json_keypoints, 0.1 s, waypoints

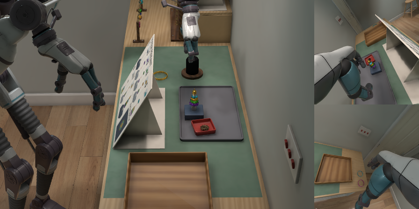R 730 -329 420, 0 0 -100, 100 0 0, 119, tips 21 -14 152, 30 130 154, 6 130 155. L 707 359 209, 0 0 -100, -66 75 0, 38, tips 22 -18 143, 23 -98 145, 9 -54 93. Base. Camera 1518 -1173 1150, -44 70 -56, 85 52 -2
{"right": {"points": [729.7, -328.8, 539.5, 660.1, -329.0, 419.6, 799.1, -329.0, 419.4], "thumb": [21.3, -13.6, 151.9], "index": [29.9, 129.6, 153.6], "middle": [5.8, 130.3, 154.5]}, "left": {"points": [706.3, 358.3, 329.3, 687.8, 380.6, 209.4, 725.7, 337.0, 209.3], "thumb": [21.8, -18.1, 143.2], "index": [22.8, -98.1, 144.6], "middle": [8.6, -54.4, 92.6]}, "base": [0.0, 0.0, 0.000]}

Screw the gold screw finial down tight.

{"done": true}
